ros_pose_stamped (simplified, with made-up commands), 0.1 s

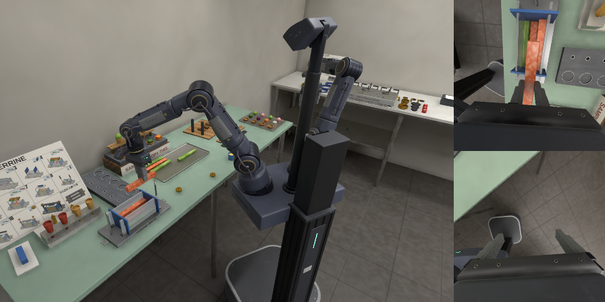R 386 -406 315, 0 0 -100, 0 -100 0, 110. L 221 612 182, -11 -6 -99, 87 48 -12, 20. Base. Camera -797 742 888, 77 -40 -50, -44 -90 3
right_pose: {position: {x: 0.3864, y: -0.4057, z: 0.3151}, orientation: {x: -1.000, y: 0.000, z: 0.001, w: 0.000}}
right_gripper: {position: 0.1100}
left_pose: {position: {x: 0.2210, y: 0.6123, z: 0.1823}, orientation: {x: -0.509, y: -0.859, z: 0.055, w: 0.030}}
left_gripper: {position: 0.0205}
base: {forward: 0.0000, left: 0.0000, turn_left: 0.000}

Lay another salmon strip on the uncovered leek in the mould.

right_pose: {position: {x: 0.3862, y: -0.4056, z: 0.3152}, orientation: {x: -1.000, y: 0.000, z: 0.001, w: 0.000}}
left_pose: {position: {x: 0.1879, y: 0.6366, z: 0.1635}, orientation: {x: -0.508, y: -0.859, z: 0.059, w: 0.033}}
left_gripper: {position: 0.0000}
